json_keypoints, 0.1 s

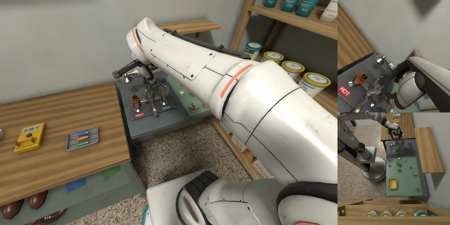R 550 58 1046, 20 -25 -95, 97 18 16, 48, tips 21 32 177, 34 101 178, 9 101 178, -14 57 94, -30 55 84. Base. Head -17 49. Camera 15 134 1416, 63 -20 -75, -30 -96 0
{"arm": {"points": [526.2, 87.8, 1159.2, 517.2, 51.7, 1040.2, 583.0, 64.1, 1050.8], "thumb": [21.1, 31.9, 176.8], "index": [34.1, 100.6, 177.9], "middle": [9.1, 101.4, 178.2], "ring": [-14.3, 56.9, 93.9], "little": [-30.4, 55.4, 84.5]}, "base": [0.0, 0.0, 0.000], "head": [-0.300, 0.849]}

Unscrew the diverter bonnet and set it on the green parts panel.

{"arm": {"points": [524.9, 100.4, 1134.1, 516.4, 64.1, 1015.1, 581.8, 79.3, 1025.1], "thumb": [21.2, 31.7, 176.9], "index": [34.1, 101.3, 178.7], "ring": [-14.4, 57.0, 93.8], "little": [-30.1, 55.3, 84.1]}, "base": [0.0, 0.1, 0.001]}
